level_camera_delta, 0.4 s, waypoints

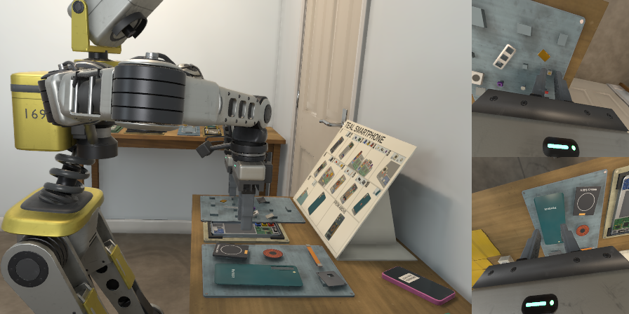R 33 297 777, 0 100 0, -10 0 99, 40. L 10 394 1267, 0 100 0, -10 0 100, 17. Base. Camera 423, 1 22 98, 100 -5 0

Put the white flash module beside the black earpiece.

R500500500500501500500 L501507500500501501500 B500500500
